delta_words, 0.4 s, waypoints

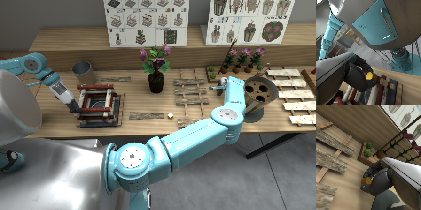R 347 768 545, 0 100 0, 31 0 95, 19, tips 15 30 124, 25 61 124, 7 66 125. L -373 623 359, 0 100 0, -80 0 60, 20, tips 16 -27 123, 23 -62 125, 11 -63 125. Base. Camera 787, 0 86 51, 100 1 0

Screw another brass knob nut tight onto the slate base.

R left 1 up 1 close 15t501526490i498490496m499483492 L left 2 away 1 cw 34 close 15t505466485i497520492m494523489 B500500500
